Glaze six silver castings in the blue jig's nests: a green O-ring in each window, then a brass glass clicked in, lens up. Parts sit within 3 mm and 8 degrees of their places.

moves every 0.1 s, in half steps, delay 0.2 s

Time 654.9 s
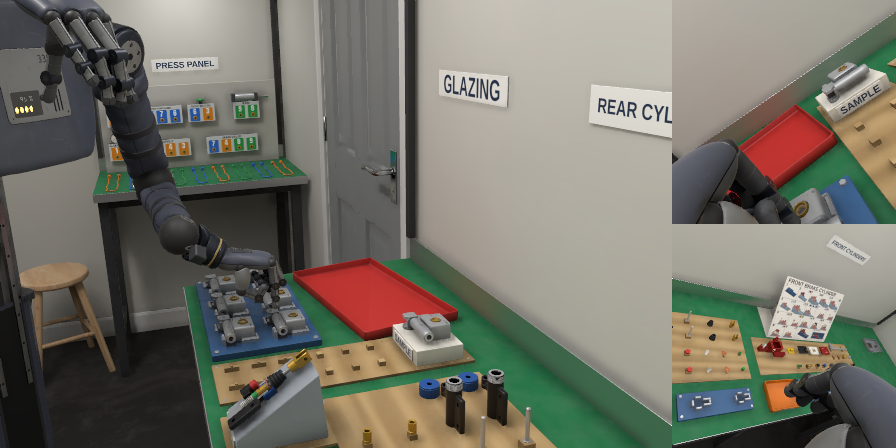C515 R430511440500600500590500456096t515488623i521606624m504606625r487607622l472604602e352493400 L463621551534594501410533473000t521456580i517452625m506456574r490460566l477461560e395575619

L449506487
L471514492
L487522497
L497522500
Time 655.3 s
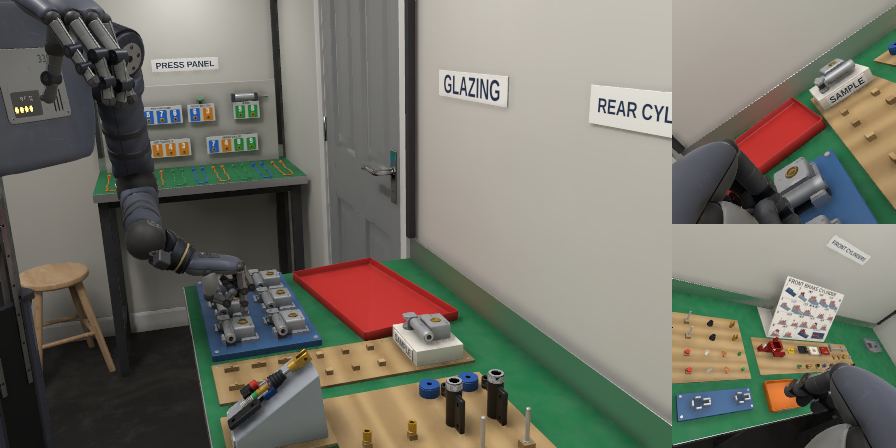C515 R430511440500600500590500456096t515488623i521606624m504606625r487607622l472604602e352493400 L450622548534594501410533473000t521456580i517452624m506456574r490460566l477461560e386576618

L500520500e507500501
L501518498i500502500
L500524500
L500530500i500501500
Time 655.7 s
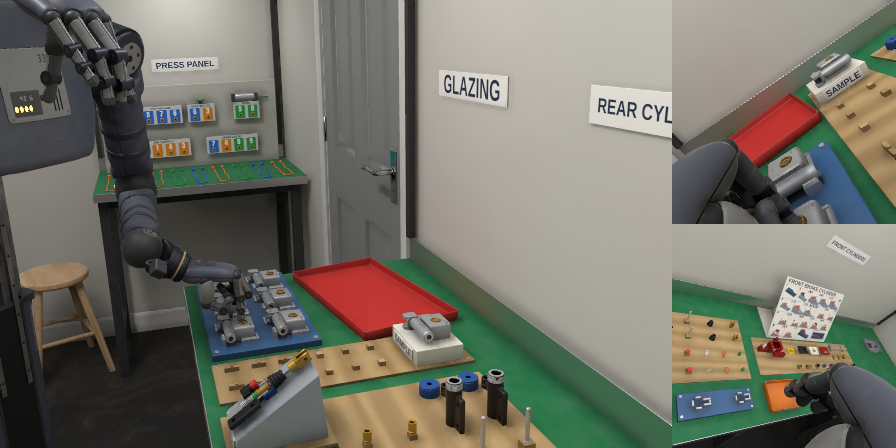C515 R430511440500600500590500456096t515488623i521606624m504606625r487607622l472604602e352493400 L449625547535594501410534473000t521456580i517453624m506456574r490460566l477461560e385576617

L502532501i500499501
L502534501i500498501
L503536500
hold
